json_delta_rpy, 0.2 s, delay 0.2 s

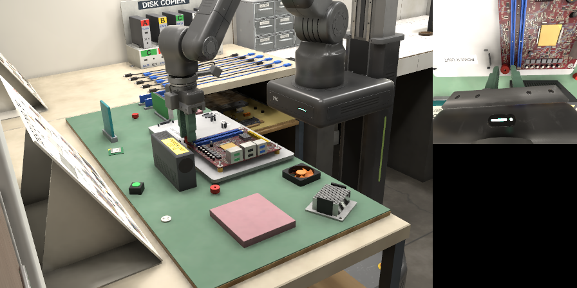R 545 74 62, 0 0 -100, -6 100 0, 25. Base. Camera 966 997 483, -43 -80 -41, -87 50 -6

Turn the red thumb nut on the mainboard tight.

{"arm": {"position": {"x": 0.2, "y": 0.4, "z": -0.6}, "rotation": {"roll": 0.0, "pitch": 0.0, "yaw": -11.5}, "grip": 0.00}}
